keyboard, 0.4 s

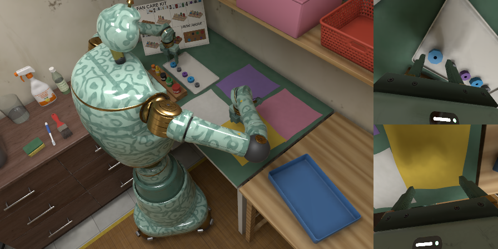R 88 1116 818, 0 100 0, 60 0 -80, 110. L -259 1192 1416, 0 100 0, 85 0 -52, 51. Base. Camera 1237, -11 79 61, 99 14 0

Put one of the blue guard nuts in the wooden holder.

L> f5
